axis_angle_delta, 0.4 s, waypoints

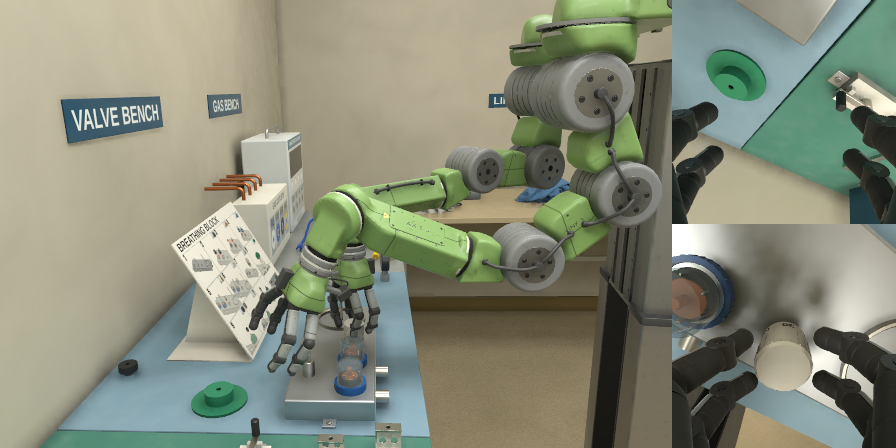R 463 91 933, -1 0 -100, 68 -74 0, 43, tips 19 -29 146, 18 30 146, -18 30 146, -18 -29 146. L 554 326 1001, 48 13 -87, -58 79 -20, 96, tips 18 56 147, 18 -56 147, -18 -56 146, -18 56 146. Base. Camera 269 1069 1407, 22 -94 -25, -98 -21 -3

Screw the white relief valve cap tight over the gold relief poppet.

right position: -0.1 0.0 0.0; rotation: 0.01 0.00 1.00 48.8; thumb: 0.0 0.0 -0.1; index: 0.0 0.0 0.0; middle: 0.0 0.0 0.0; ring: 0.0 0.0 0.0
left position: 0.0 0.0 0.0; gripper: 9.6; thumb: 0.0 -0.1 0.0; index: 0.0 0.0 0.0; middle: 0.0 0.0 0.0; ring: 0.0 0.0 0.0
base: 0.0 0.0 0.0
